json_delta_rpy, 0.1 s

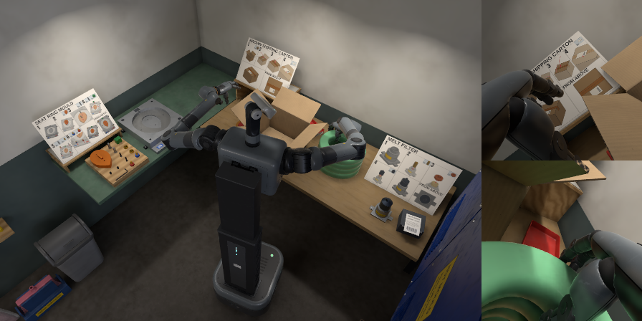R 696 -288 163, 12 10 -99, 75 64 16, 67, tips 17 5 124, 27 88 125, 6 89 125, -16 87 121. L 608 363 347, 49 -18 -85, -80 29 -52, 96, tips 17 13 122, 29 -106 123, 6 -107 125, -18 -107 121. Base. Camera -936 -394 1694, 60 28 -75, 40 -92 -2

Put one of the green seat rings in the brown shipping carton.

{"right": {"grip": 0.49, "index": {"index_x": 0.2, "index_y": 2.0, "index_z": -0.1}, "middle": {"middle_x": 0.0, "middle_y": 2.9, "middle_z": 0.0}, "ring": {"ring_x": -0.2, "ring_y": 1.4, "ring_z": 0.0}}}
